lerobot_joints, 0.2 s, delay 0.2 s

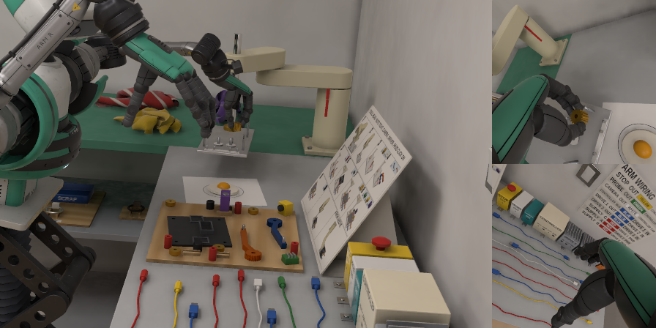R joints -29 93 87 96 92 -103 9, 396 -472 389, 0 0 -100, 100 0 0, 96, tips 15 -12 123, 21 106 124, 4 106 125, -13 107 122, -28 104 102. L joints 128 90 -109 125 -120 91 -103, 447 413 162, 0 0 -100, -71 -70 0, 14, tips 15 -31 124, 24 -60 125, 6 -59 126, -10 -42 56, -22 -42 51. Torso joints 229. Base. Camera 566 -1638 713, -4 95 -31, 99 7 8
{"right_j1.pos": -29.1, "right_j2.pos": 93.3, "right_j3.pos": 87.2, "right_j4.pos": 95.9, "right_j5.pos": 92.3, "right_j6.pos": -102.8, "right_j7.pos": 9.5, "right_grip.pos": 100, "right_thumb_x.pos": 14.9, "right_thumb_y.pos": -12.0, "right_thumb_z.pos": 123.1, "right_index_x.pos": 21.1, "right_index_y.pos": 105.6, "right_index_z.pos": 124.2, "right_middle_x.pos": 3.9, "right_middle_y.pos": 106.2, "right_middle_z.pos": 125.3, "right_ring_x.pos": -12.5, "right_ring_y.pos": 106.7, "right_ring_z.pos": 121.6, "right_little_x.pos": -28.2, "right_little_y.pos": 104.4, "right_little_z.pos": 102.2, "left_j1.pos": 128.5, "left_j2.pos": 89.9, "left_j3.pos": -109.3, "left_j4.pos": 124.6, "left_j5.pos": -120.0, "left_j6.pos": 91.2, "left_j7.pos": -103.3, "left_grip.pos": 15, "left_thumb_x.pos": 15.1, "left_thumb_y.pos": -30.5, "left_thumb_z.pos": 124.2, "left_index_x.pos": 23.8, "left_index_y.pos": -59.9, "left_index_z.pos": 125.4, "left_middle_x.pos": 6.5, "left_middle_y.pos": -59.4, "left_middle_z.pos": 125.6, "left_ring_x.pos": -9.9, "left_ring_y.pos": -42.3, "left_ring_z.pos": 56.1, "left_little_x.pos": -21.7, "left_little_y.pos": -41.6, "left_little_z.pos": 51.2, "t1.pos": 229.4, "forward.pos": 0.0, "left.pos": 0.0, "turn_left.pos": 0.0}

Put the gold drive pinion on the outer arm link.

{"right_j1.pos": -29.1, "right_j2.pos": 93.3, "right_j3.pos": 87.2, "right_j4.pos": 95.9, "right_j5.pos": 92.3, "right_j6.pos": -102.8, "right_j7.pos": 9.4, "right_grip.pos": 100, "right_thumb_x.pos": 14.9, "right_thumb_y.pos": -11.9, "right_thumb_z.pos": 123.1, "right_index_x.pos": 21.1, "right_index_y.pos": 105.6, "right_index_z.pos": 124.3, "right_middle_x.pos": 3.9, "right_middle_y.pos": 106.2, "right_middle_z.pos": 125.3, "right_ring_x.pos": -12.6, "right_ring_y.pos": 106.7, "right_ring_z.pos": 121.6, "right_little_x.pos": -28.2, "right_little_y.pos": 104.3, "right_little_z.pos": 102.2, "left_j1.pos": 125.0, "left_j2.pos": 96.9, "left_j3.pos": -108.6, "left_j4.pos": 121.0, "left_j5.pos": -124.2, "left_j6.pos": 87.2, "left_j7.pos": -108.3, "left_grip.pos": 0, "left_thumb_x.pos": 16.2, "left_thumb_y.pos": -44.2, "left_thumb_z.pos": 119.8, "left_index_x.pos": 22.4, "left_index_y.pos": -52.4, "left_index_z.pos": 122.8, "left_middle_x.pos": 6.1, "left_middle_y.pos": -52.3, "left_middle_z.pos": 122.8, "left_ring_x.pos": -10.0, "left_ring_y.pos": -42.5, "left_ring_z.pos": 55.8, "left_little_x.pos": -21.0, "left_little_y.pos": -40.7, "left_little_z.pos": 52.0, "t1.pos": 229.4, "forward.pos": 0.0, "left.pos": 0.0, "turn_left.pos": 0.0}
